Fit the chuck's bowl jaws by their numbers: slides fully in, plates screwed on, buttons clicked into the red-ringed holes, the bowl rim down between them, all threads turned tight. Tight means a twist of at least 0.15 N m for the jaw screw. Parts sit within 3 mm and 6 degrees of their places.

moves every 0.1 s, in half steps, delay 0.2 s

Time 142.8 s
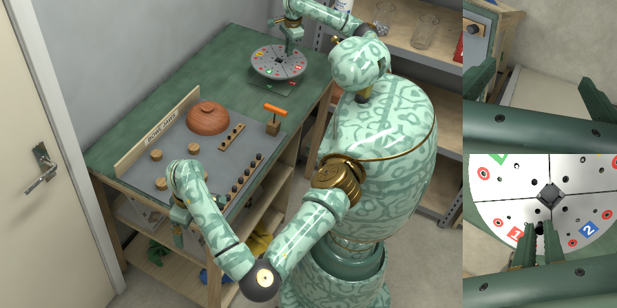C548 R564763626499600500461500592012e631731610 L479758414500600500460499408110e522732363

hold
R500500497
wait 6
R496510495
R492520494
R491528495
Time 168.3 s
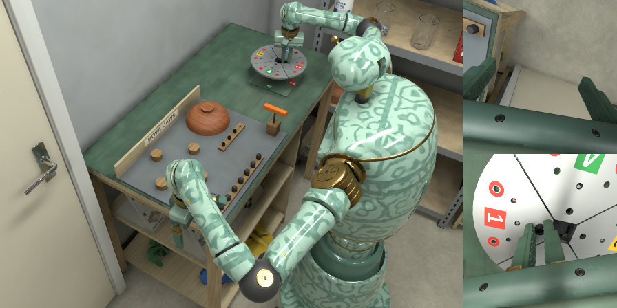C548 R563773624499600500401500517012e633726610 L479758414500600500460499408110e522732363

hold
R501496502
hold
R501496502502500499510
hold
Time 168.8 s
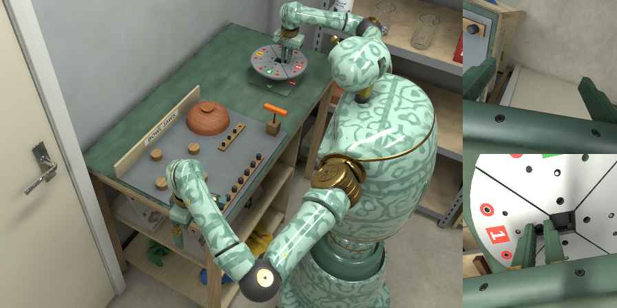C548 R563773624499600500412499548012e633726610 L479758414500600500460499408110e522732363

R500500500500498500500
R500500500
R500498500
R500486497
R498476494500492500500
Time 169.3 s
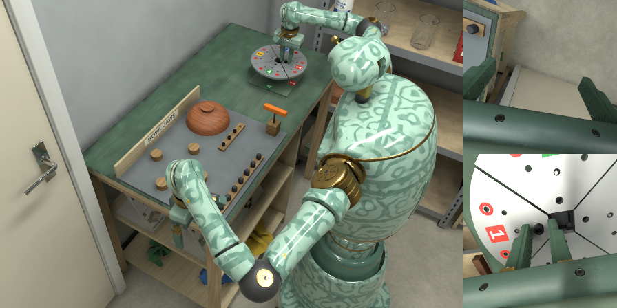C548 R562773625499600500412499547022e633726610 L479758414500600500460499408110e522732363

R485468476500464500500
R470468454500432500500
R461476436502410499500
R456484430502400499500
R455492426500396500500
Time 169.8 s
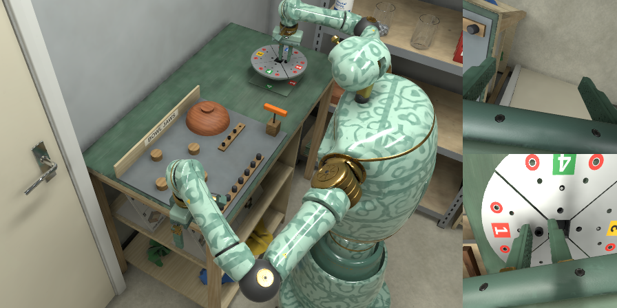C548 R559767620499600500403499524022e630726610 L479758414500600499460499408110e522732363

R453496424500396500503
R453498424500396500500
R452498423499396498500
R452498423499396498500
R451500424500396500500
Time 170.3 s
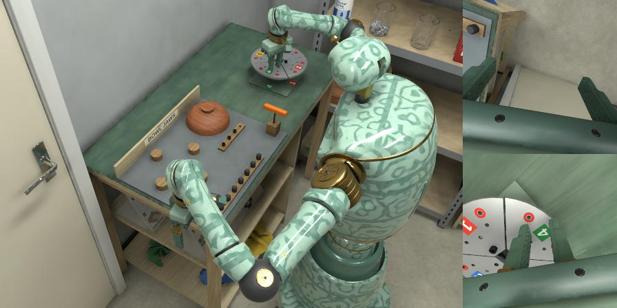C548 R546765599499600501429500430025e613730610 L479758414500600499460499408110e522732363

R452502426500396500500e430512485
R453504424500396500500e432502483
R455506426500396500500e434506479
R456512427499396498500e433512475
R456520430499396498500e435518471
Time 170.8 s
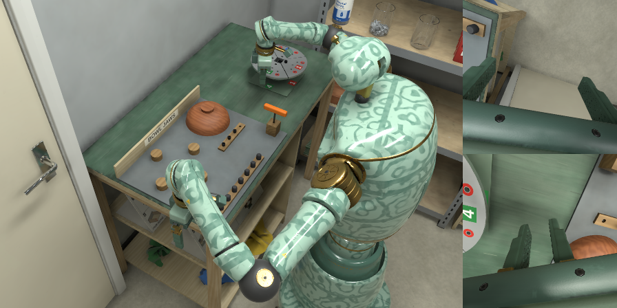C548 R534765579500600501515501401025e595733606 L479759414500600499460499408110e522732363

R456526430500396500500e436526467
R457532429500394500500e441530463
R458536431500394500500e444536458
R458538433498396501500e448538455
R459540435498398501500e451538453
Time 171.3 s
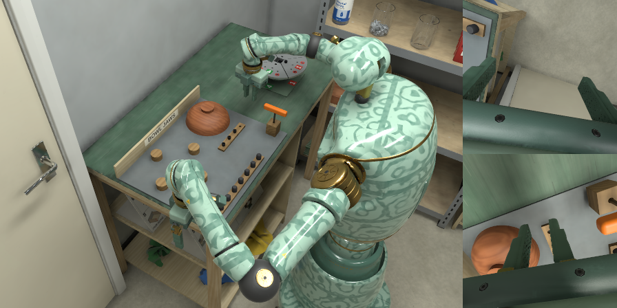C548 R523771562500600500584500446025e581737599 L479759414500600499460499408110e522732363

R462538438500404500500e455538452
R467532444500414500500e461538449
R477524459500436500500e474528465
R485514476498460501500e485510481
R494506489498480501500e495502494
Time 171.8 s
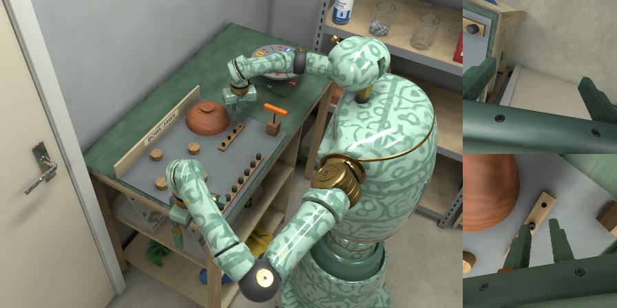C548 R513781546501600500595499530025e569747586 L479759414500600499460499408110e522732363

R497500497
hold
hold
hold
Re500474513
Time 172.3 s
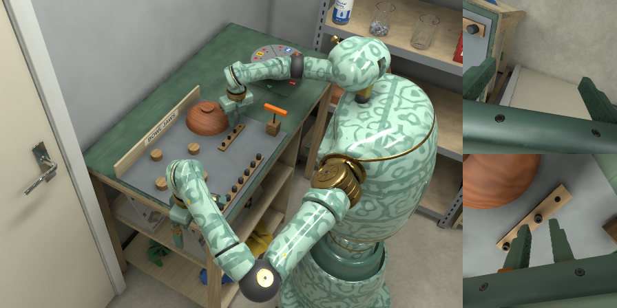C548 R511783542500600500588500548025e567748584 L479758414500600500460499408110e522732363

Re499446521
Re499432524
Re498430520
Re498428517
R501498502e498426510
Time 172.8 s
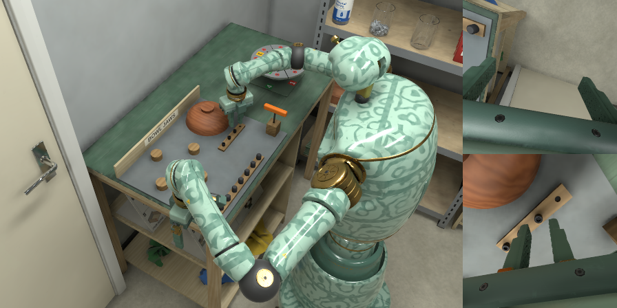C548 R511783542500600500588500548025e567740587 L479759414500600500460499408110e522732363

R501498502500500500500e498424504
Re496424498
Re498424494
R501498502
hold
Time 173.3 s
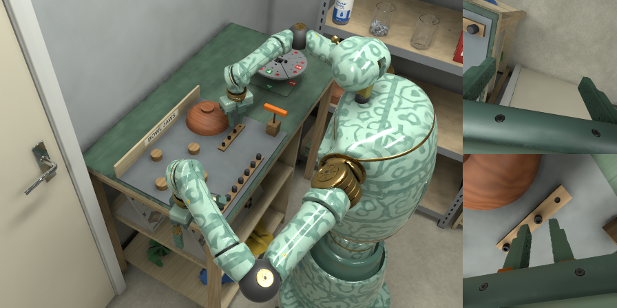C548 R511783542500600500588500548025e566720589 L479759414500600500460499408110e522732363

hold
hold
hold
R502498499501500502500
hold
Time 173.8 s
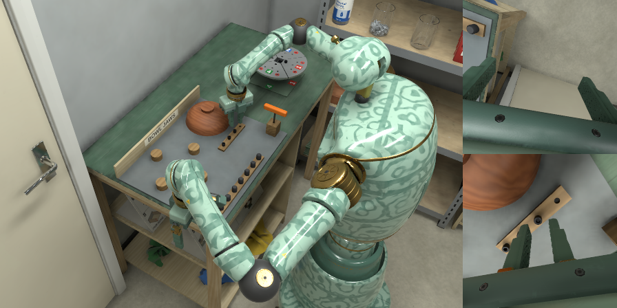C548 R511783543500600500588500548025e566715588 L479759414500600500460499408110e522732363

R502498499
hold
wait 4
R499508498
R499518496
R499530496
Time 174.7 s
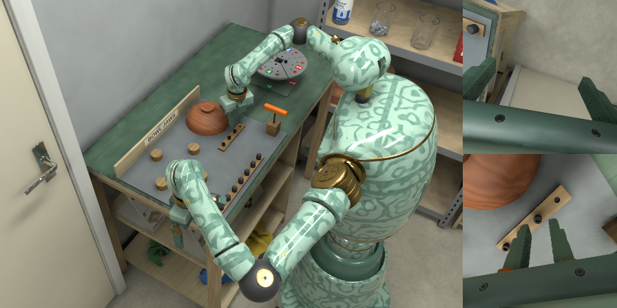C548 R511783542500600500588500548025e566715588 L479758414500600500460499408110e522732363

R499538496e493516495
R499534496
R500524497
R500512500
R501504502
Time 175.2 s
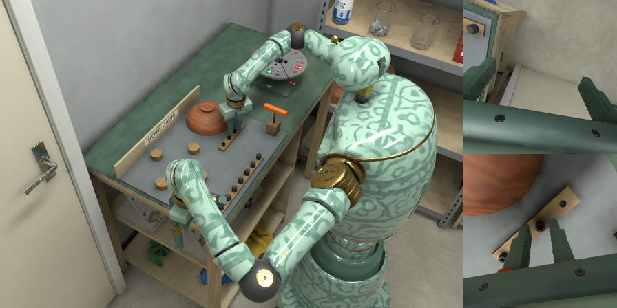C548 R511791541500600500588500548025e564718587 L479759414500600500460499408110e522732363

hold
R502498499500500500475
hold
hold
hold
hold
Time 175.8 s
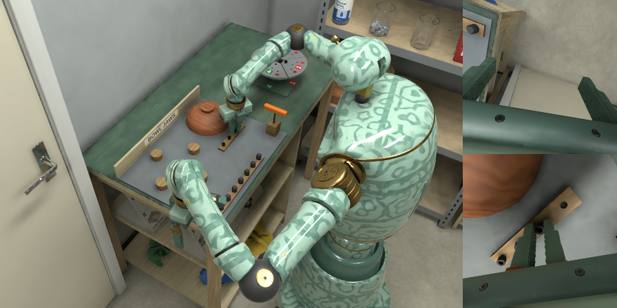C548 R511792541500600500588500548012e564719587 L479758414500600500460499408110e522732363

hold
R500486500
R503472503
R512454521500494500500
R525442539499486498500
R537436560499478498500
R544438575499474498500
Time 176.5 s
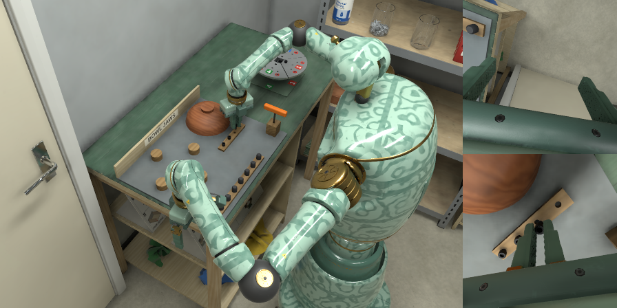C548 R513783545500600500586500552012e568715590 L479759414500600500460500408110e522732363

R547440583500472500500
R549442584502472499500
R550446586502472499500
R551452587500470497500
R552462592500470497500
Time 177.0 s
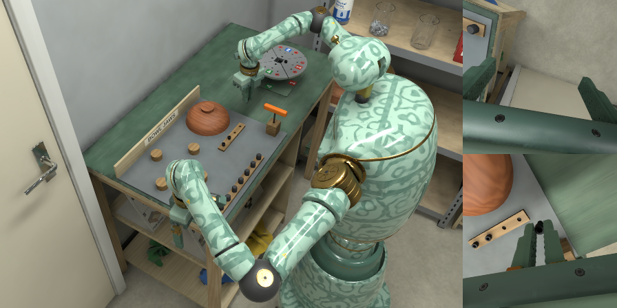C548 R524768566499600500571501571012e587710603 L479759414500600500460500408110e522732363

R555470595502470499500
R556480596500470500500
R556488596500470500500
R557496598502472499500
R557498598502472499500
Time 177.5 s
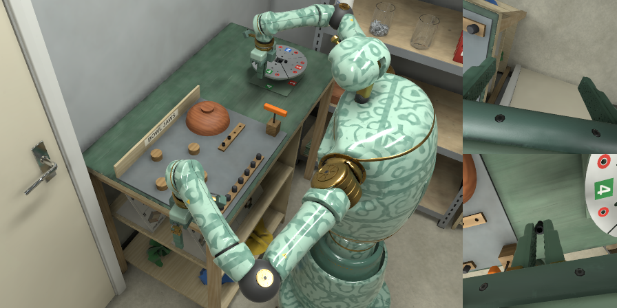C548 R536761588499600500551501586012e604712609 L479758414500600500460500408110e522732363

R554498598500472500500
R556500596500472500500
R556502596502472499500
R556504596502472499500
R551506590502474499500
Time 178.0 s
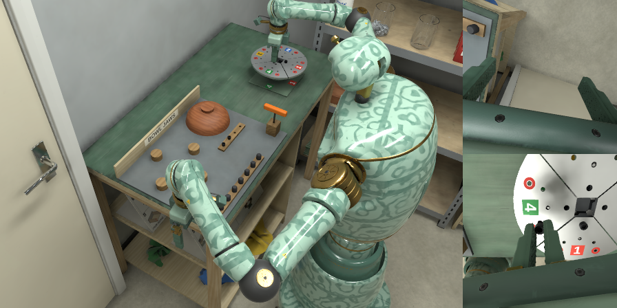C548 R551761614499600499528501596012e621717611 L479758414500600500460500408110e522732363

R546506578500476500500e527502498
R533506556500482500500e519498498
R519504533501488502500
R508502516
hold
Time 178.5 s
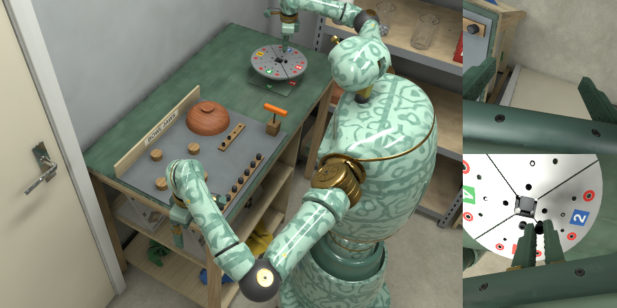C548 R561763633499600499508501600012e629718611 L479758414500600500460499408110e522732363

R500498500
hold
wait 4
R494510499498500501500
R490522500494500502500
R490528500494500502500
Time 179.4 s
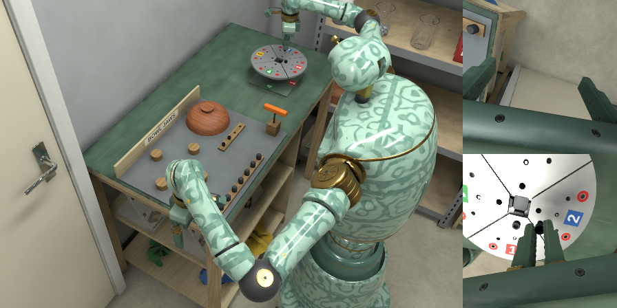C548 R562763635499600500507500600012e630719610 L479758414500600500460499408110e522732363

R494526499497500503500
R499516498
hold
hold
R500498500
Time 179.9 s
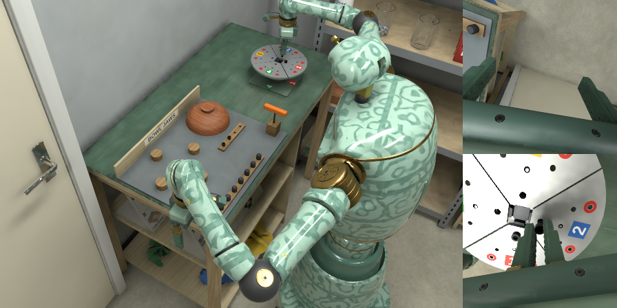C548 R560769635497600497507503600012e629720611 L479758414500600500460499408110e522732363

hold
R500504500
R500508500
R500512500
R502512499
R502510499
R502506499
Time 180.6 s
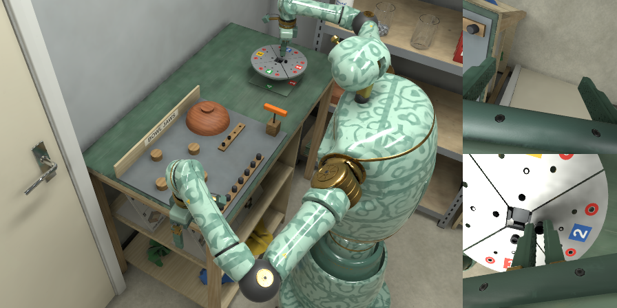C548 R560771635497600497507503600012e629721611 L479758414500600500460499408110e522732363

R502498499500500500500
hold
R500498500
hold
hold
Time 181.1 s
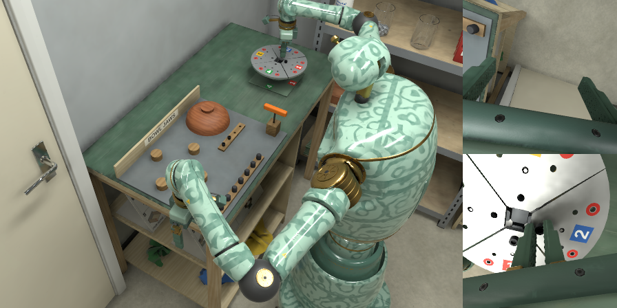C548 R560772635498600497507503600012e629721611 L479758414500600500460499408110e522732363

hold
R499498498502512499500
R499498498506524498500
R499498498505540496500
R499498498502554499500
R499498498500578500500
R500498500501596502500
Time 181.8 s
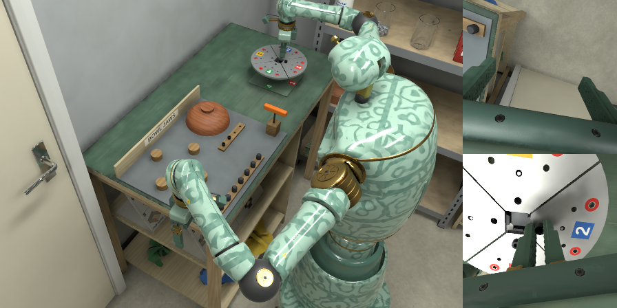C548 R560772635499600500523500597012e628721611 L479758414500600499460499408110e522732363

R500498500500606500500
R500498500500608500500
R500498500500610500500
R499498498500610500500
R499498498500608500500e500490500
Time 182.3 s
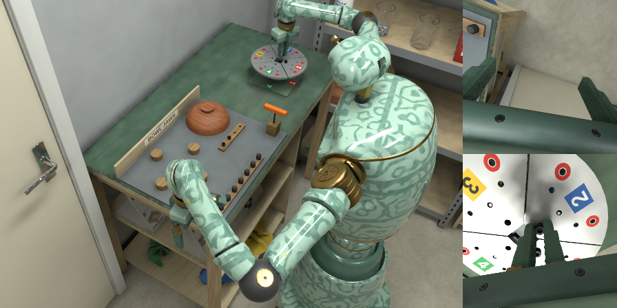C548 R560772635499600500592501540012e628720611 L479758414500600500460499408110e522732363

R499498498500608500500
R502498499500608500500
R502498499500610500500
R499498498500610500500
R499498498500608500500
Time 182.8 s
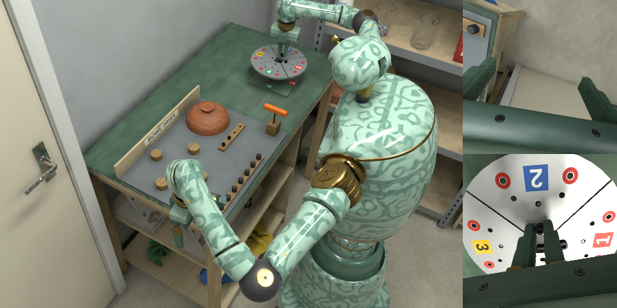C548 R560772635499600500584500446012e628719611 L479758414500600499460499408110e522732363

R499498498500608500500
R500498500500608500500
R500498500501608502500e503492500
R500498500501610502500
R500498500501610502500
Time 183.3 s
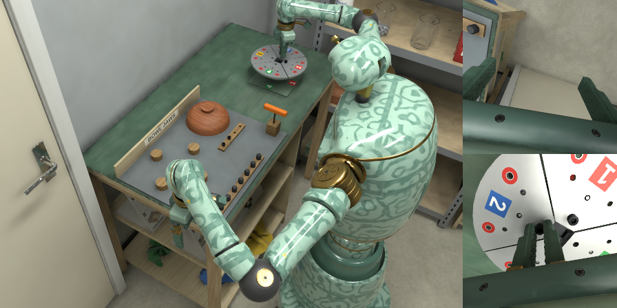C548 R560772635500600500513500401012e628718611 L479758414500600500460499408110e522732363

R500498500500608500500
R500498500500608500500
R500498500500608500500e500490500
R500498500501608502500
R500498500501610502500
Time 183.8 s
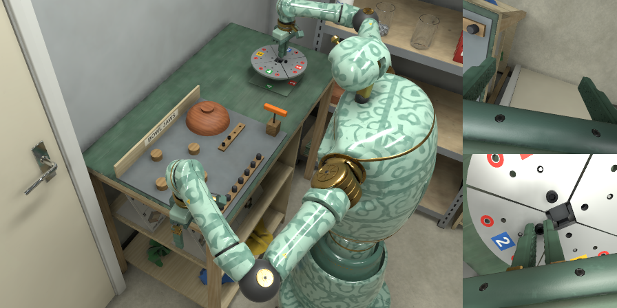C548 R560772635500600500425500434012e628717611 L479758414500600499460499408110e522732363

R500498500501610502500
R500498500500608500500
R500498500500608500500
R500498500501606502500
R500498500501590502500e501492502
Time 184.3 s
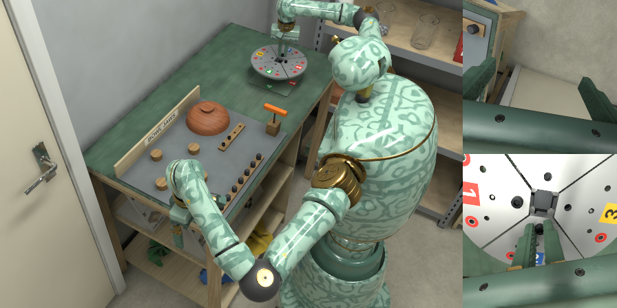C548 R560772635500600500403500525012e628716610 L479758414500600500460499408110e522732363

R500498500501564502510
R500498500500514500500
R502500499500464500500
R502500499500424500500
R502500499500400500500
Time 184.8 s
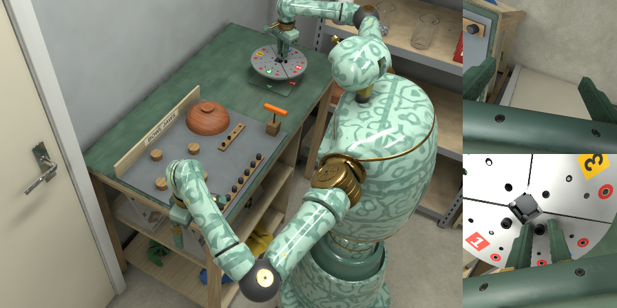C548 R560772635500600500433500575022e628715610 L479759414500600500460499408110e522732363

R500498500500390500500
R500498500500390500500
R503500500500390500500e501498502
R502500499500390500500
R500498500500388500500
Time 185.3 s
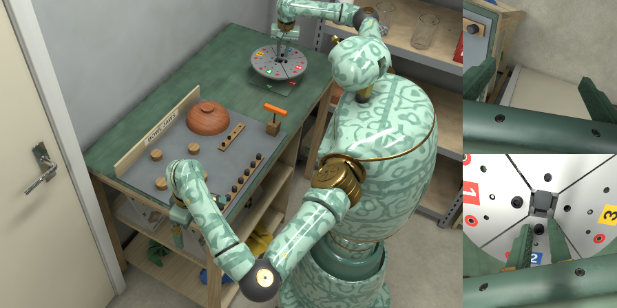C548 R560772634499600500400499504022e628716610 L479758414500600500460499408110e522732363

R500498500500388500500
R502500499500390500500
R502500499500390500500
R500500500500390500500
R500500500502390499500
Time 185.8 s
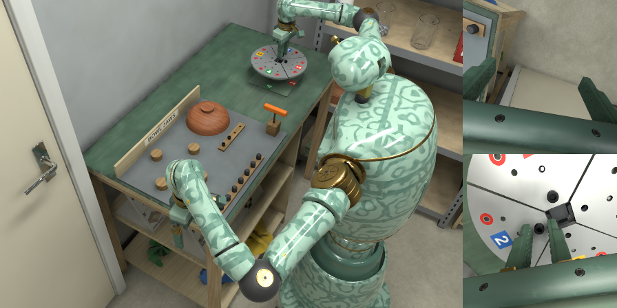C548 R560772634499600500442499419022e628717611 L479758414500600500460499408110e522732363

R500500500502388499500
R502498499500388500500e498498501
R502498499500390500500
R500498500500390500500
R500500500500390500500
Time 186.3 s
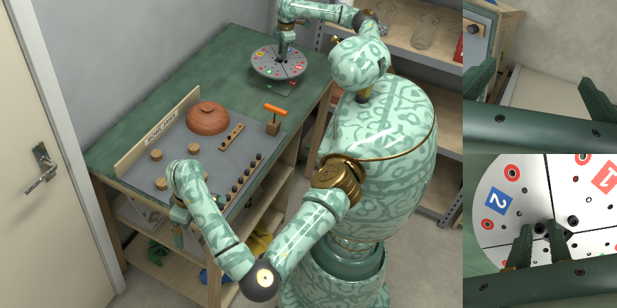C548 R560772634500600500537500407022e628718611 L479759414500600500460499408110e522732363

R500498500500388500500
R502500499500388500500
R502500499500390500500
R500500500500390500500
R500498500500390500500e500498500
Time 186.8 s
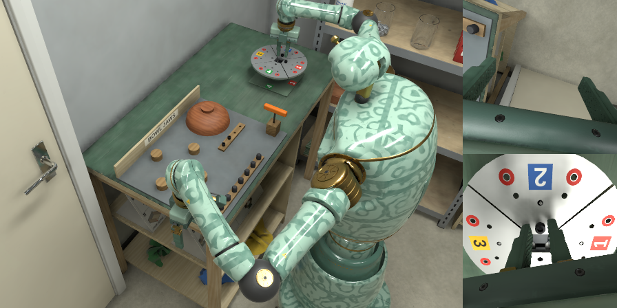C548 R560772634500600500599500490022e628720611 L479758414500600500460499408110e522732363

R502498499500390500500
R502498499500390500500
R502500499500388500500
R500500500500392500500
R500500500500410500500
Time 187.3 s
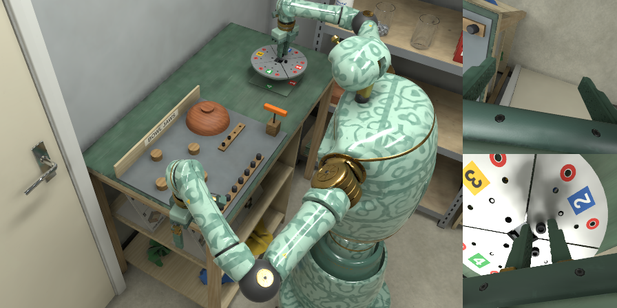C548 R560772634500600500563500577022e628720611 L479758414500600500460499408110e522732363

R500498500500432500500
R500498500498460501500
hold
hold
hold
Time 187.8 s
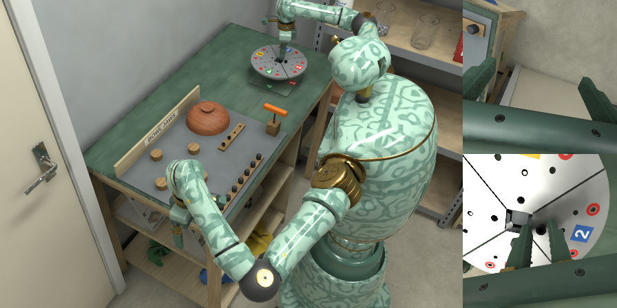C548 R560772634499600500507500600022e628721611 L479758414500600500460499408110e522732363

R502500499500526500479
R503500500500552500500
R502500499500580500500
R502500499500600500500e498492501
R502500499500608500500
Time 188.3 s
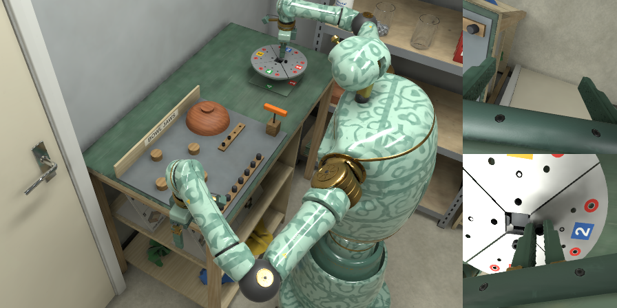C548 R560772635499600499524501597012e628721611 L479758414500600500460499408110e522732363

R502500499500610500500
R502500499502610499500
R500500497500612500500
R500500497500610500500
R500500497500610500500e498488501
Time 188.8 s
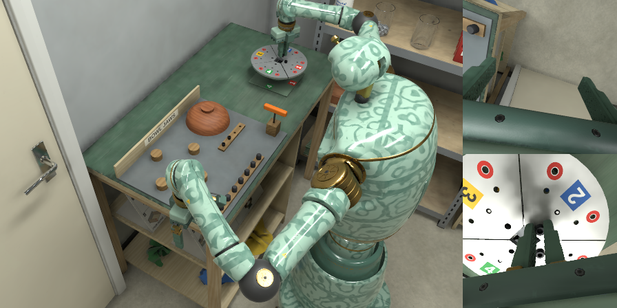C548 R560772635499600500596501529012e629720611 L479758414500600499460499408110e522732363

R500500497499610498500
R500500497498612501500
R499500498498612501500
R499498498498610501500
R499498498500610500500
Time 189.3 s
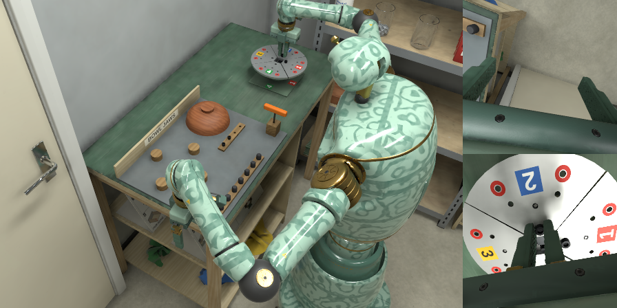C548 R560772635499600500582501443012e629718611 L479758414500600499460499408110e522732363

R499498498500610500500
R499498498500610500500
R499498498501610502500
R497498500501612502500e504490499
R497498500501612502500
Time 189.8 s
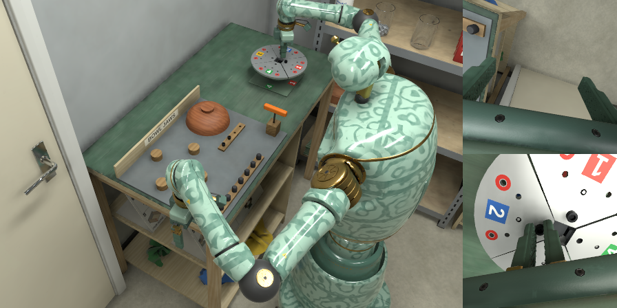C548 R560772635500600500498500400012e628718611 L479758414500600499460499408110e522732363

R498498501500610500500
R498498501501610502500
R498498501501612502500
R498498501501612502500
R501500502501610502500
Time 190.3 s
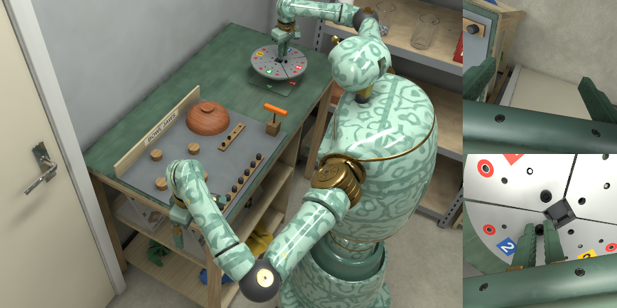C548 R560772634500600500415500447012e628717611 L479759414500600500460499408110e522732363

R501500502501610502500
R501498502501612502500e501490502
R501500502500608500500
R501500502500590500500
R501498502500564500510
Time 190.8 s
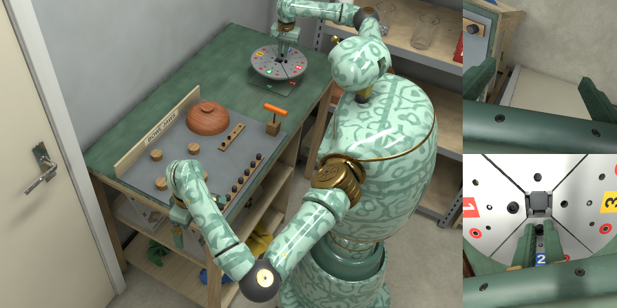C548 R560772634499600500410499543012e628716610 L479758414500600500460499408110e522732363

R501498502500514500500
R503498500503466500500
R503498500503424500500
R501498502500400500500
R501500502500390500500
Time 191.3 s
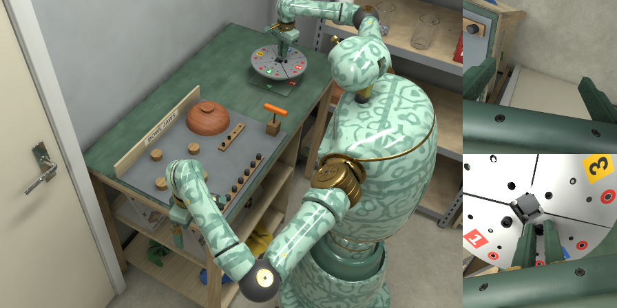C548 R560772634499600500430500571012e628715610 L479759414500600500460499408110e522732363

R500500500500388500500
R502500499500388500500e501496502
R502498499500388500500
R500498500500388500500
R502500499500390500500
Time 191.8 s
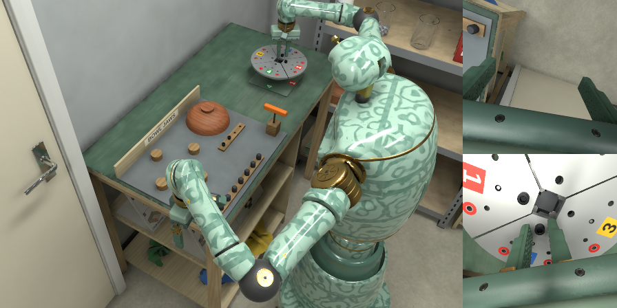C548 R560773635499600500401499485022e628716610 L479758414500600500460499408110e522732363

R500500500500390500500
R502500499500390500500
R500498500500388500500
R500498500500388500500
R500500500500390500500
